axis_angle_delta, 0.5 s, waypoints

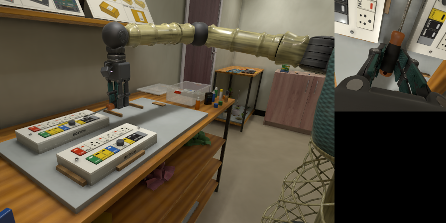R 822 -351 910, -2 -3 -100, 65 -76 0, 30. Base. Camera 841 388 1138, -26 -91 -34, -97 25 5

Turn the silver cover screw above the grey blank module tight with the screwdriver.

position: -9.2 -2.2 4.0; rotation: -0.64 0.77 0.06 19.7; gripper: 0.0
base: 0.0 0.0 0.0
